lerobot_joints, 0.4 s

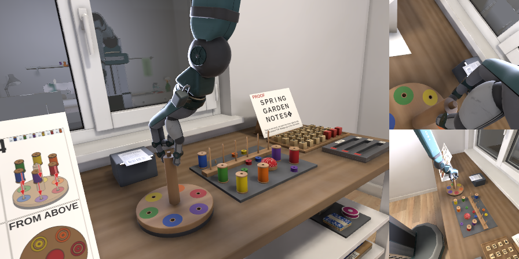R joints -28 70 96 -23 0, 555 275 135, 0 0 -100, 89 46 0, 12, tips 17 27 125, 16 63 126, 7 45 70. Torso joints 863. Base. Camera 97 427 323, 87 -42 -26, -45 -89 -9
{"j1.pos": -27.6, "j2.pos": 69.9, "j3.pos": 96.1, "j4.pos": -22.8, "j5.pos": 0.1, "grip.pos": 12, "thumb_x.pos": 16.6, "thumb_y.pos": 26.8, "thumb_z.pos": 124.9, "index_x.pos": 16.1, "index_y.pos": 62.6, "index_z.pos": 125.8, "middle_x.pos": 6.5, "middle_y.pos": 44.6, "middle_z.pos": 70.1, "t1.pos": 863.3, "forward.pos": 0.0, "left.pos": 0.0, "turn_left.pos": 0.0}

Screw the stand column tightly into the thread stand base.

{"j1.pos": -27.6, "j2.pos": 69.9, "j3.pos": 96.1, "j4.pos": -22.7, "j5.pos": 0.2, "grip.pos": 16, "thumb_x.pos": 4.6, "thumb_y.pos": 26.2, "thumb_z.pos": 124.7, "index_x.pos": 27.5, "index_y.pos": 64.7, "index_z.pos": 125.4, "middle_x.pos": 6.5, "middle_y.pos": 44.6, "middle_z.pos": 69.2, "t1.pos": 863.3, "forward.pos": 0.0, "left.pos": 0.0, "turn_left.pos": 0.0}
